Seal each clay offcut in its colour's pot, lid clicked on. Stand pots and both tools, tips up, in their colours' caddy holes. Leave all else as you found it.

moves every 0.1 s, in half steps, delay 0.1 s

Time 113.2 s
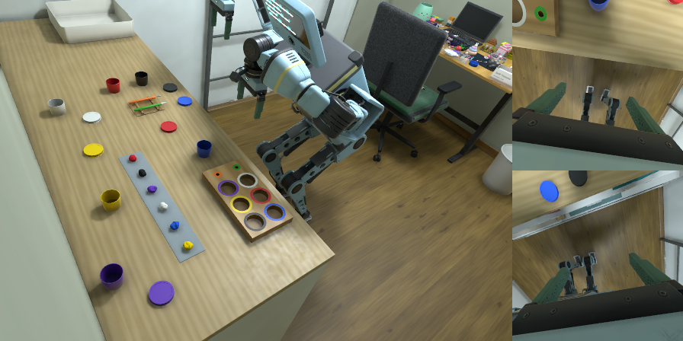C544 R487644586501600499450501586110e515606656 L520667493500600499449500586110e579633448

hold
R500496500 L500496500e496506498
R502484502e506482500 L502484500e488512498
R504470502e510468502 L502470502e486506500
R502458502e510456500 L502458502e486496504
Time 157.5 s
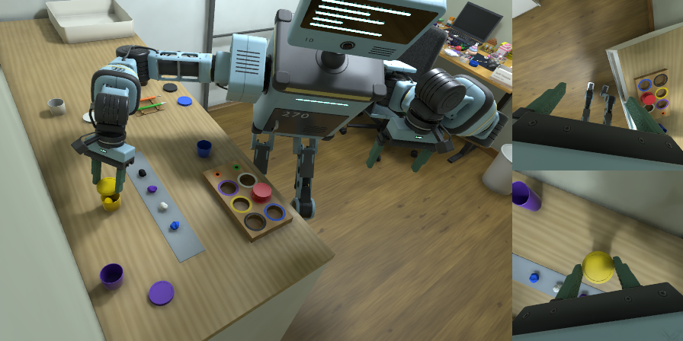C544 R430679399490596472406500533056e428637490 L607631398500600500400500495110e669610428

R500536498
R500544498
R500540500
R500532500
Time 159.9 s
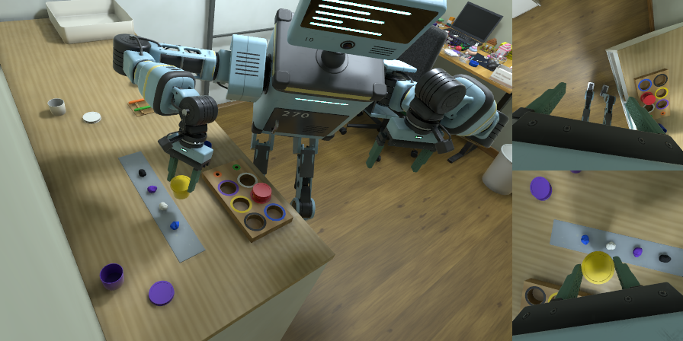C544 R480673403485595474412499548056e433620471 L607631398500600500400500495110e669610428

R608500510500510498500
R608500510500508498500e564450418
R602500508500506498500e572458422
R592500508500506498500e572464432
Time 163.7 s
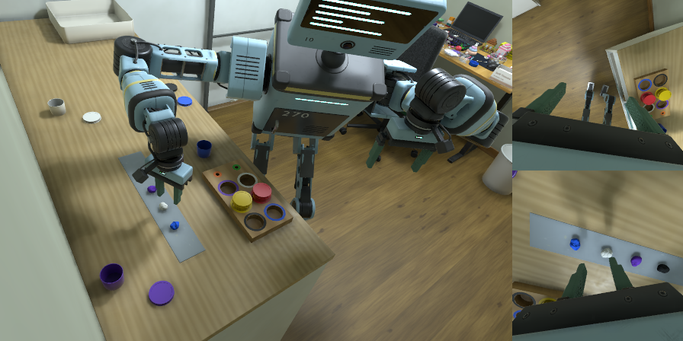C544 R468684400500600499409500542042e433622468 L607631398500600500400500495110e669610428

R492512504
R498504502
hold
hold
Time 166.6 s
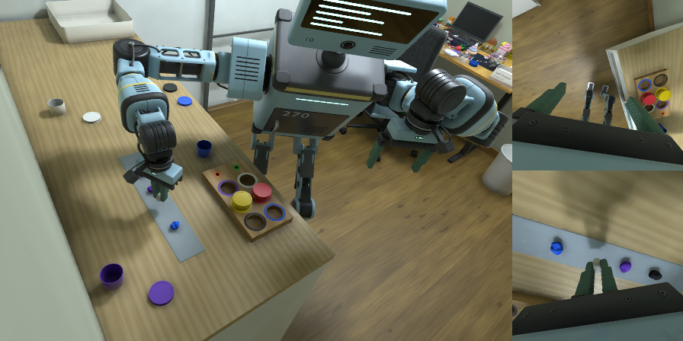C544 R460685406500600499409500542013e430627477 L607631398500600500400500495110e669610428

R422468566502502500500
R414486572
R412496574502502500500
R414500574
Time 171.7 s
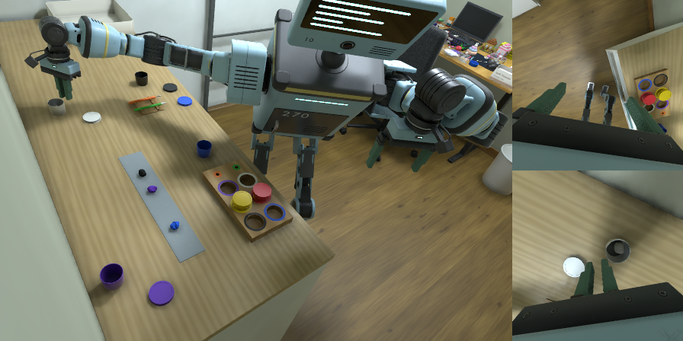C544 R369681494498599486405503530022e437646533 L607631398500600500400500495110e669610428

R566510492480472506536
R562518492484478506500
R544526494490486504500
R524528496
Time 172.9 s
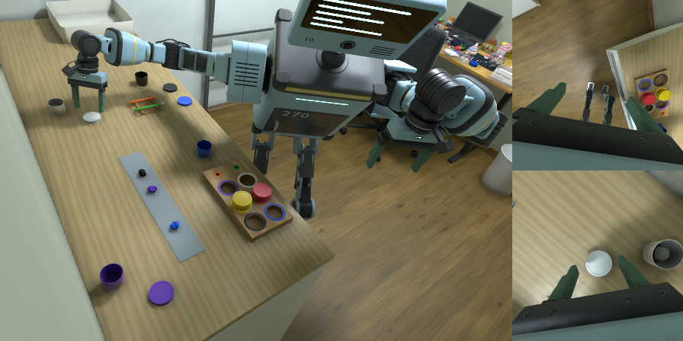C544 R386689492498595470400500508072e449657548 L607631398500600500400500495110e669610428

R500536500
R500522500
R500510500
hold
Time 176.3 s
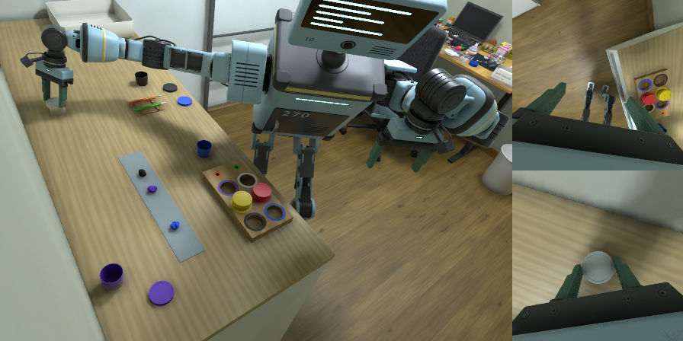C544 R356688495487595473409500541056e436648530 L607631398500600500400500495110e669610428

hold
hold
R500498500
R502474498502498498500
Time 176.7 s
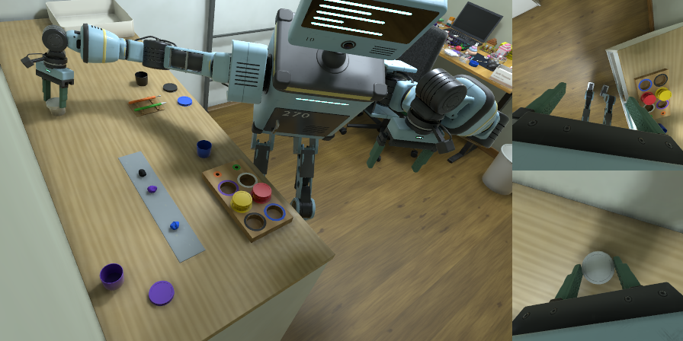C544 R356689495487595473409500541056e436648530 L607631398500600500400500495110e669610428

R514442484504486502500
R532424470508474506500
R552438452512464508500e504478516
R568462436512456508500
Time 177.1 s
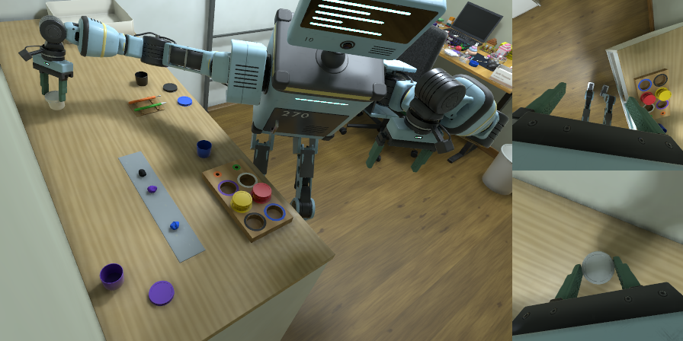C544 R359678491488596475405497532056e436645531 L607631398500600500400500495110e669610428

R576482428514452506500
R578492426514450506500
R578496426512448506500
R578500426512448506500
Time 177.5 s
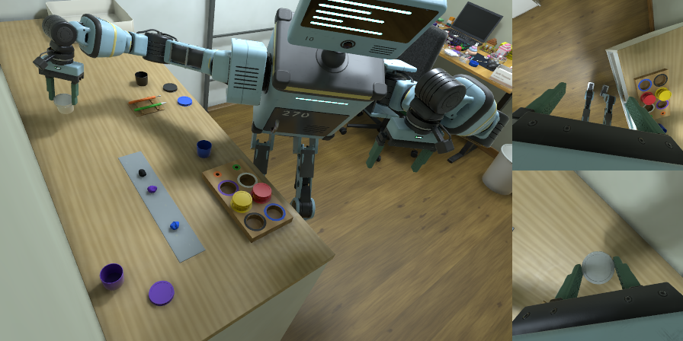C544 R375673476490598481401489497056e437644533 L607631398500600500400500495110e669610428

R578502426514446504500
R578500428514446502500
R578500434514446502500
R580500438512446502500e486484470
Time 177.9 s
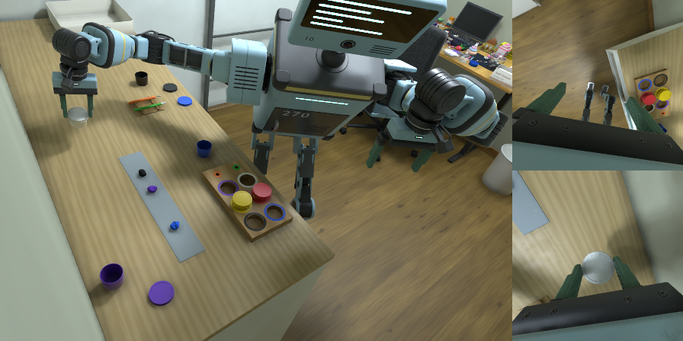C544 R394673459493599489413488453056e434642527 L607631398500600500400500495110e669610428

R584500446512446500500e488486472
R586500452512446500500e488490468
R588500456512444500500e488490466
R588500462512446498500e488488462
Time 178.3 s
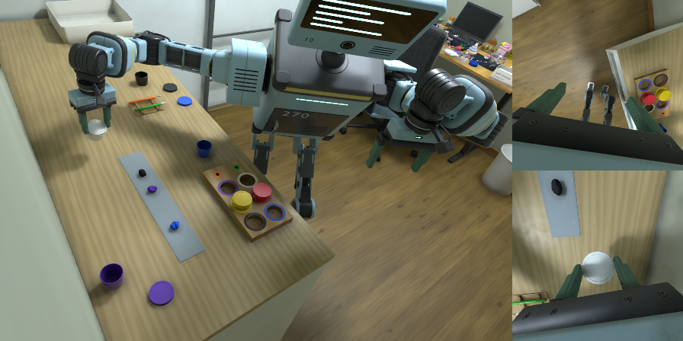C544 R410673448495600495435493424056e432640522 L607631398500600500400500495110e669610428

R590500468510446496500
R592500472510446496500
R594498474510446494500
R594500476510446494500
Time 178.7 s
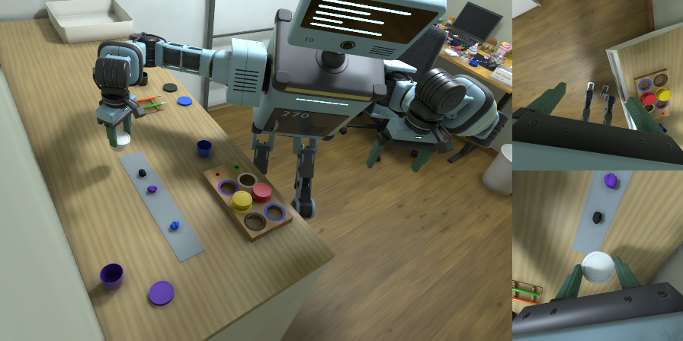C544 R430673441497600502472501404056e430638514 L607631398500600500400500495110e669610428

R596500480510446494500
R596500484510446492500
R598500486510446490500
R602498488508446490500
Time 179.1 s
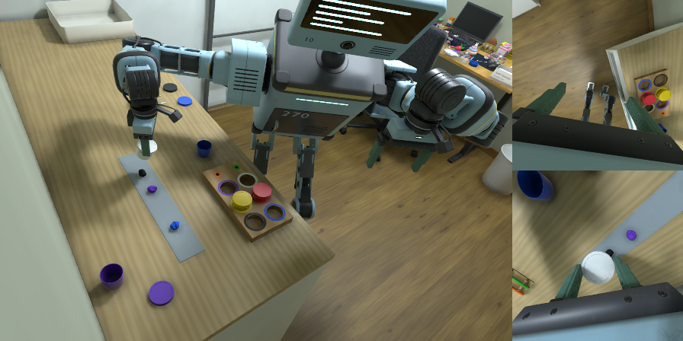C544 R451673437500600509513509401056e428636503 L607631398500600500400500495110e669610428

R602500490508446490500
R604500492508446488500
R606500494508446486500
R608498496508448486500
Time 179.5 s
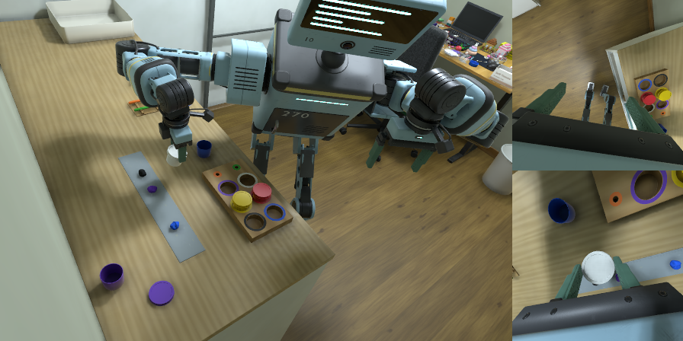C544 R473673434502599516552512416056e428632487 L607631398500600500400500495110e669610428

R612500498508448486500
R610500498506450484500
R610500500506452484500e538484404
R610498502506454484500e548486402
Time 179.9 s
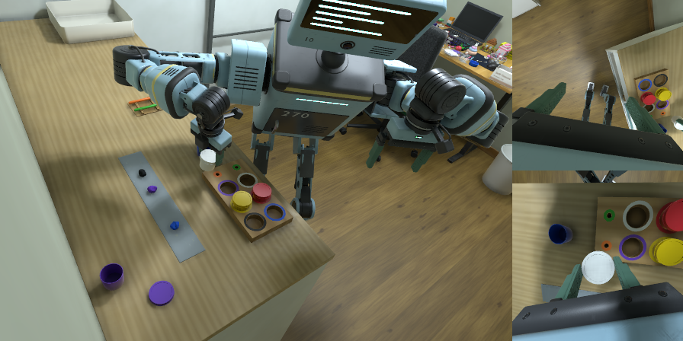C544 R497673434505597523582509443056e433627467 L607631398500600500400500495110e669610428

R604500504504460486500e552486410
R594500504504466486500e552490422
R570500504502478490500e540498444
R544498500e528494466
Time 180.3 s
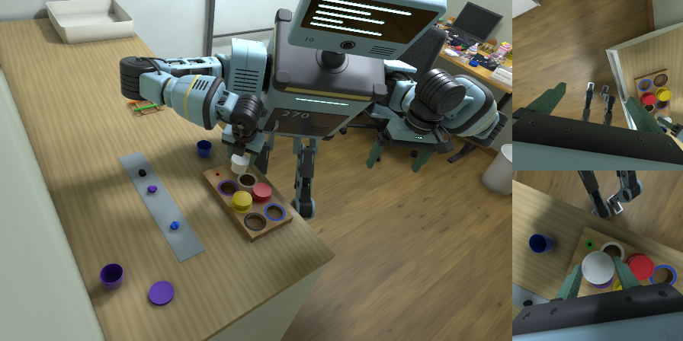C544 R521673435507596529596501474056e446624445 L607631398500600500400500495110e669611428

R520498500500498498500e510496486
hold
hold
hold
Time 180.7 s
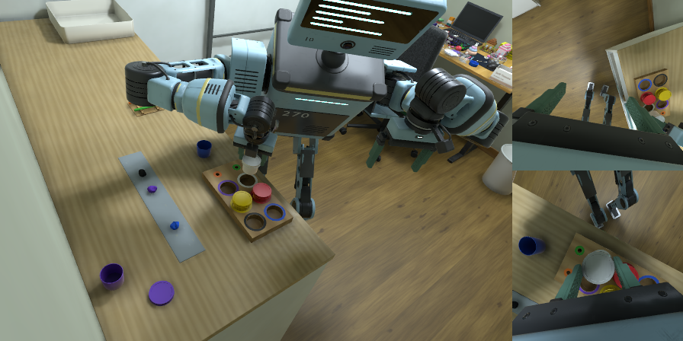C544 R525672435507596529597500476056e448623443 L607631398500600500400500495110e669610428

R500520496
R500542494
R498554496
R498552496e500506498
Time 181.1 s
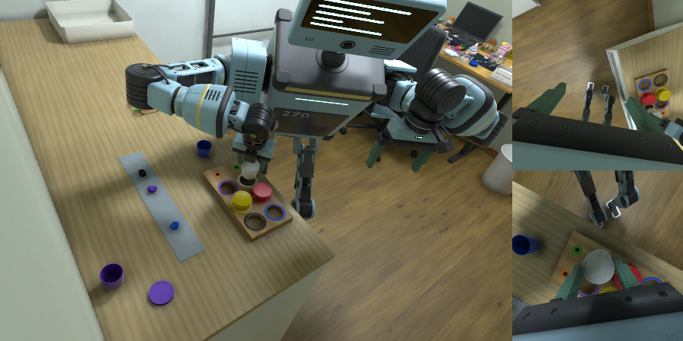C544 R525678435507595529597500476056e448625442 L607631398500600500400500495110e669610428

R498544498e500500500
R500532500500500500510e502506498
R500516500500500500508
hold
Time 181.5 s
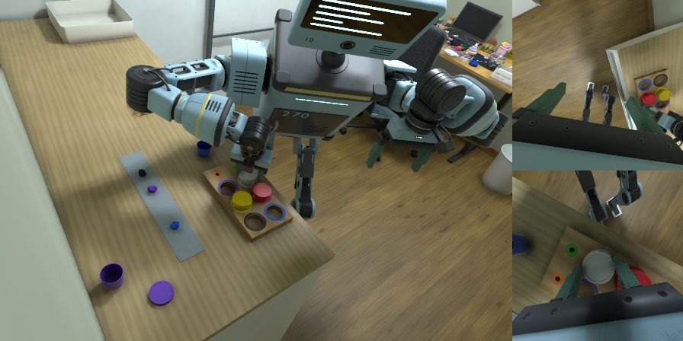C544 R525687434507595529597500476063e448627442 L607631398500600500400500495110e669610428

hold
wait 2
R496482498
R488464490498502500500
R464468466496512504500
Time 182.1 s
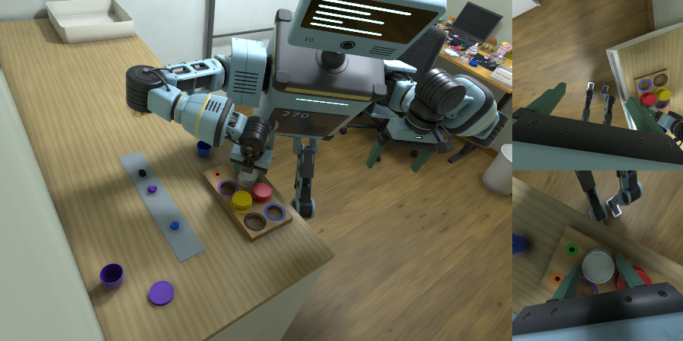C544 R524686434507595529597500475064e448626442 L607631398500600500400500495110e669610428

R436480442494524508500
R422492428492532510500
R420498428490534512478e474508534
R418500436490534512500
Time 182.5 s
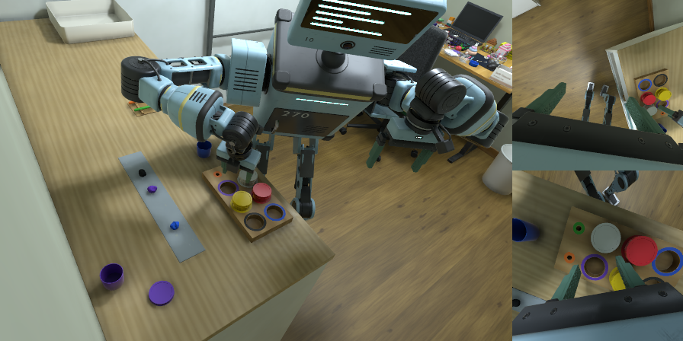C544 R513681423507597524592503461064e443624449 L607631398500600500400500495110e669610428

R416500446490536510500
R412500458490536510500
R406500472490536510500
R404500488488534508500
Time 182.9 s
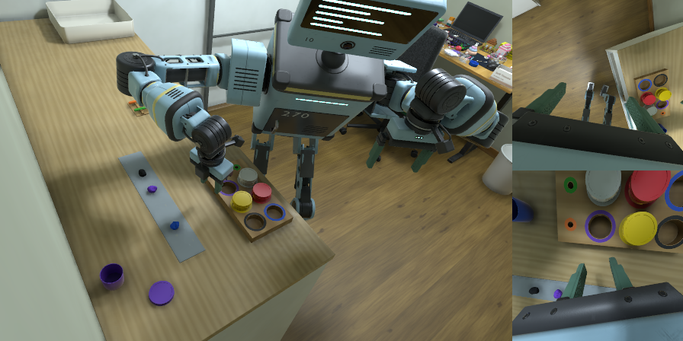C544 R494681411504599515578506438042e438625457 L607631398500600500400500495110e669610428

R402500500488534508500
R400502512488536506500
R398504522488536506500
R404510526490530504500
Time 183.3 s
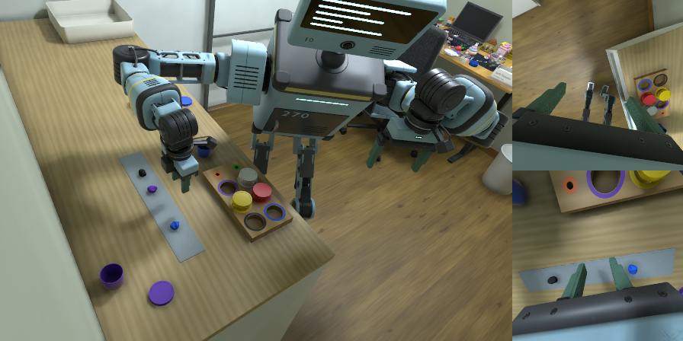C544 R470681411502600505555503417042e430630477 L607631398500600500400500495110e669610428

R414516522492522504500
R442520514496512502500
R470520508
R488514502
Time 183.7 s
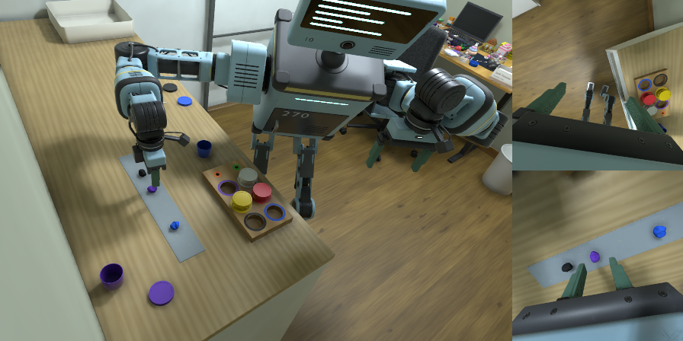C544 R455684415501600500543500410042e428634487 L607631398500600500400500495110e669610428

hold
hold
hold
R502512502
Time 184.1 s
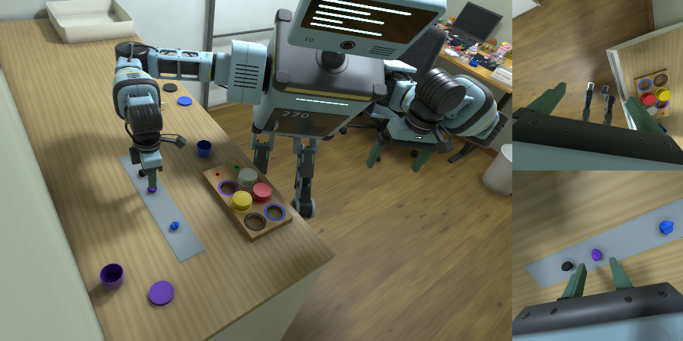C544 R454686416500600500543500410042e428634488 L607631398500600500400500495110e669610428

R502528502
R500540502
R500544502
R500536502
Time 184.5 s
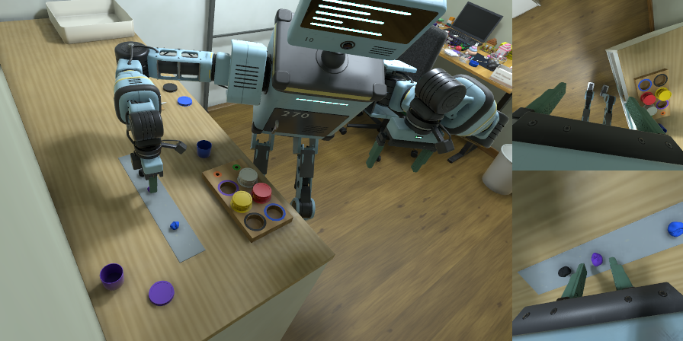C544 R454693416500600500543500410042e428635488 L607631398500600500400500495110e669610428

R500522500
R500510500
hold
hold
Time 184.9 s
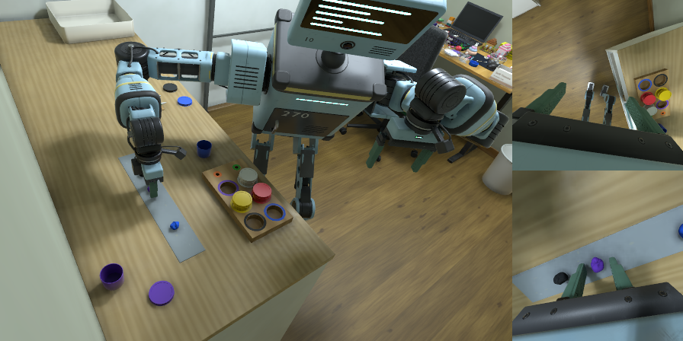C544 R454696416500600500543500410042e428635488 L607631398500600500400500495110e669610428

R500500500500500500469
hold
hold
hold
R500500500500500500494
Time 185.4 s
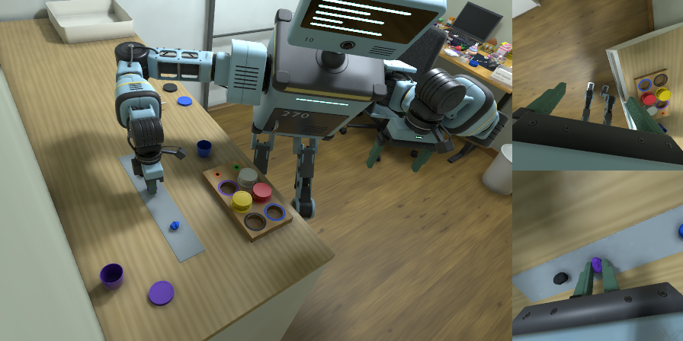C544 R454696416500600500543500410015e428635488 L607631398500600500400500495110e669610428

hold
hold
hold
R500480500
R500460496500506500507
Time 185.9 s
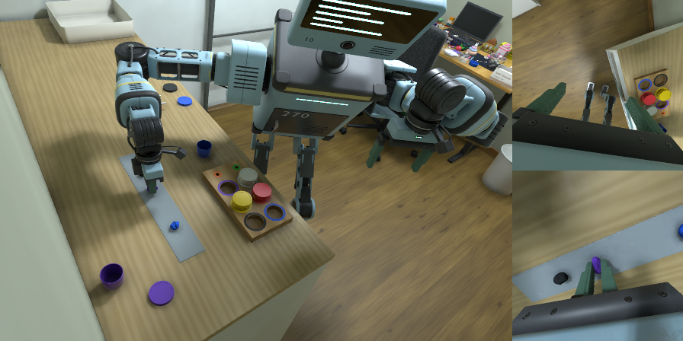C544 R454696416500600500543500410013e428635488 L607631398500600500400500495110e669610428

R500444484496528502500
R498440468494550502500
R496448452492560500500
R494460440492564500500
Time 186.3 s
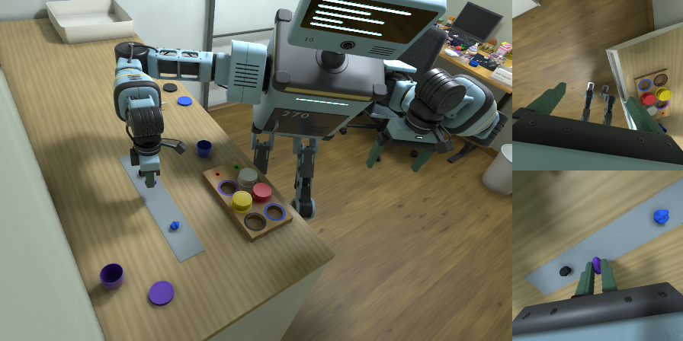C544 R454685413499600498525498403013e428634486 L607631398500600500400500495110e669610428

R494474436492564500500e510486450 Le500500498
R494484434490566500500
R494494436490566498500
R494492434488564498500
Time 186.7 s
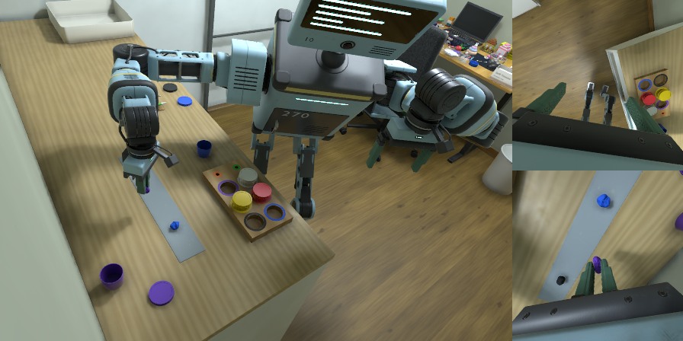C544 R452679399497600493476492403013e430630476 L607631398500600500400500495110e669610428

R494498436488564496500
R494500436488564496500
R496500436488566494500
R496500438488564494500
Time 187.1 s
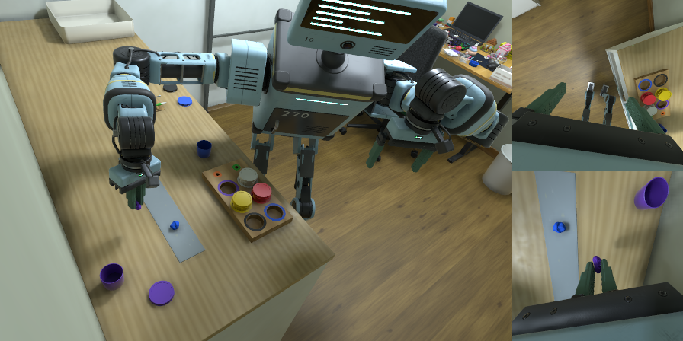C544 R451679385494599487433486427013e434627466 L607631398500600500400500495110e669610428

R494500438488564494500e520498456
R494498436486564492500e522500456
R494498434486564490500e524500456
R494498432486564490500
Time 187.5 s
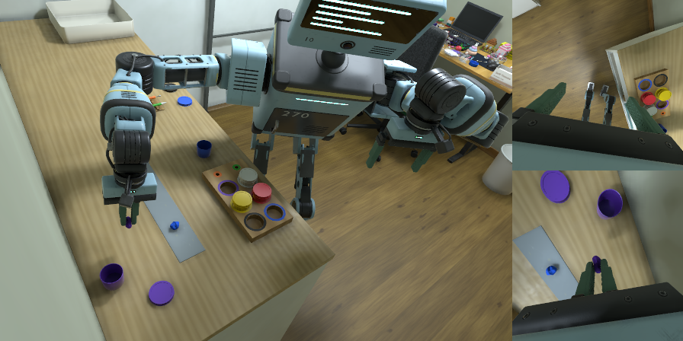C544 R449678369491598481404487474013e440626454 L607631398500600500400500495110e669610428

R494500432486562490500
R494498428484562490500
R494500428486558488500
R494500432488552490500
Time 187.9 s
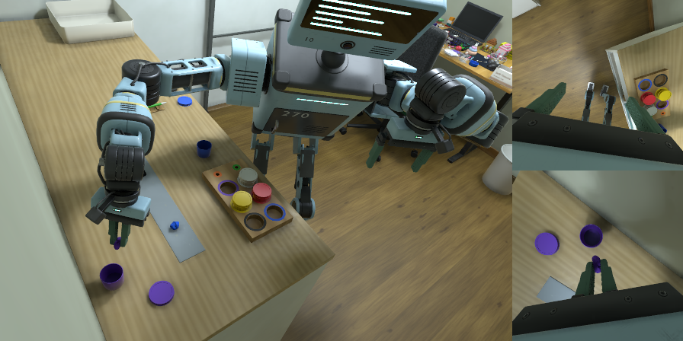C544 R448678354489596476403494522013e448625442 L607631398500600500400500495110e669610428

R496500448492532494500
R498498466496512498500
R498498484498504500500
R500500494
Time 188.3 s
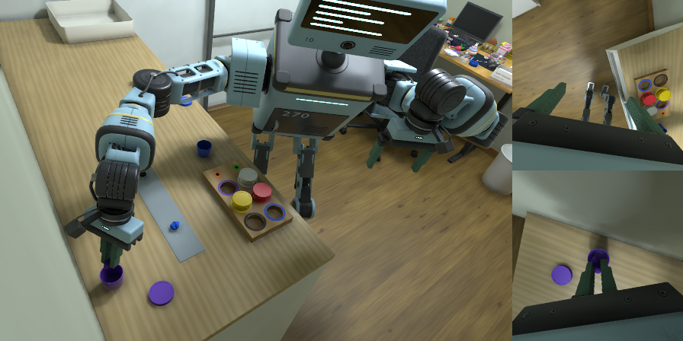C544 R447678344488596474409500541013e455626435 L607631398500600500400500495110e669610428

hold
hold
R498516502
R498532502
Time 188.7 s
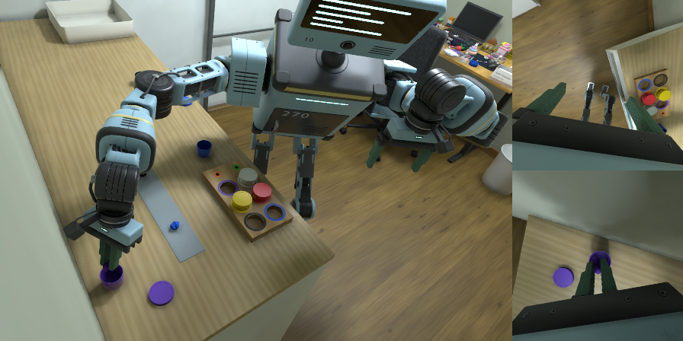C544 R447679344487596473409500542013e455626435 L607631398500600500400500495110e669610428

R498542502
R498542500
R500536500
R500524500498500500510
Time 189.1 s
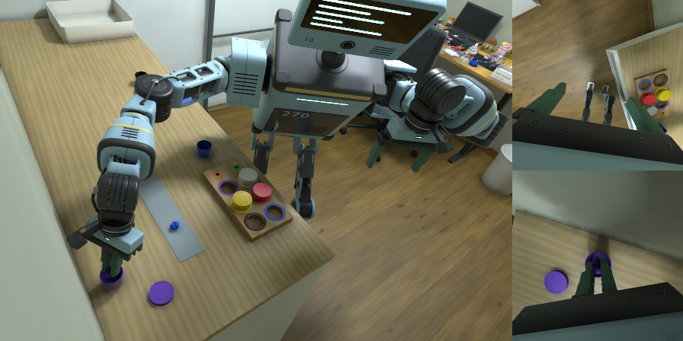C544 R447688344487596474409500542012e454629435 L607631398500600500400500495110e669610428

R500512500500500500508
hold
hold
hold
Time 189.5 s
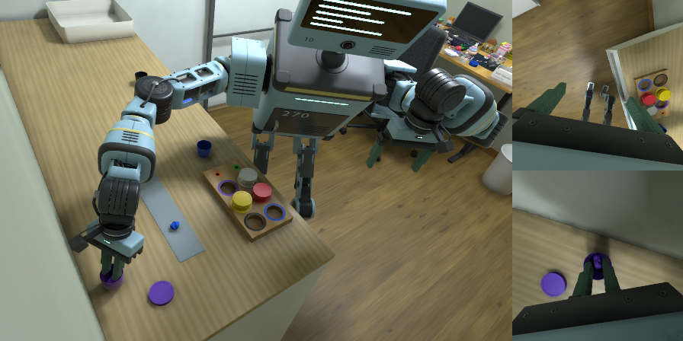C544 R447689344488596473409500542019e454630435 L607631398500600500400500495110e669610428

R500502500500500500492
hold
R500500500500500500503
R500500500
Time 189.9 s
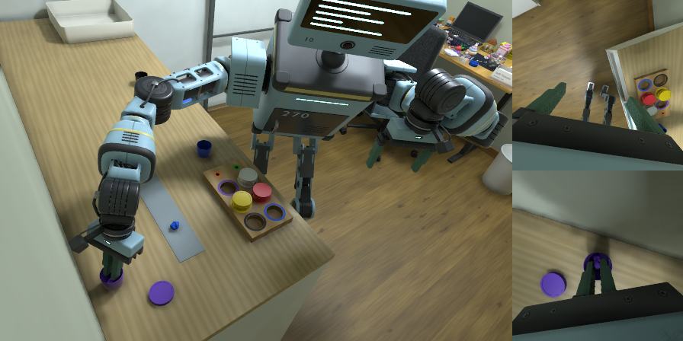C544 R447690344488596473409500542011e454630435 L607631398500600500400500495110e669610428

hold
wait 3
R500480500
R508460498500498500500
R536448494500492500500e506484496
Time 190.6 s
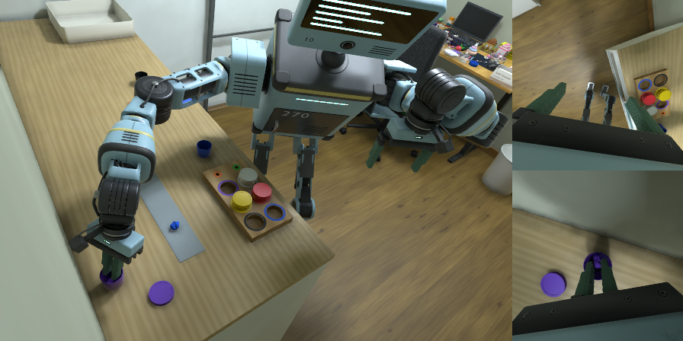C544 R447688344488596473409500542014e454629435 L607631398500600500400500495110e669611428

R566452490500486500500
R590470484500482500500
R598492482500482500540
R592514484500486500540
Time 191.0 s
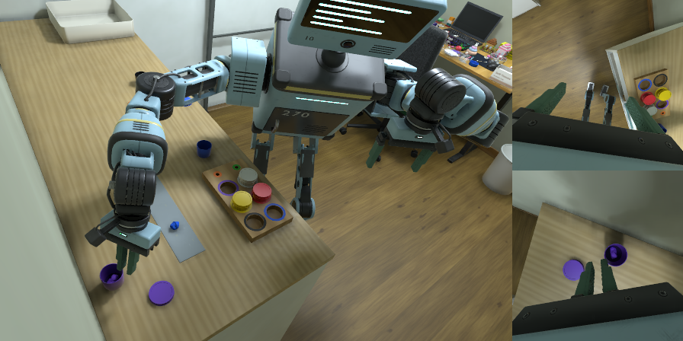C544 R459679342490595472406500533014e457626434 L607631398500600500400500495110e669610428

R578530486500490500540
R548534490500494500537
R520530496
R504516500
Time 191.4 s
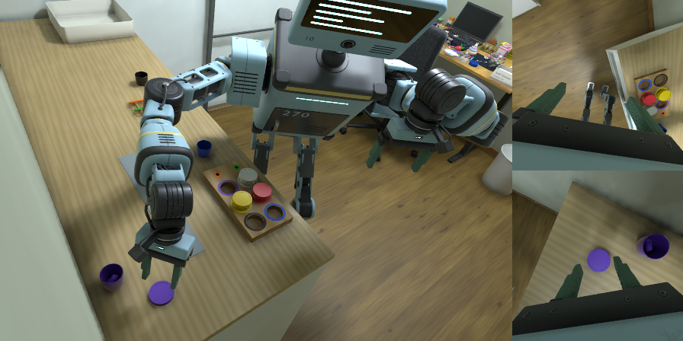C544 R476684339492596471403500525064e462627429 L607631398500600500400500495110e669610428

R500506500
hold
hold
R498514500
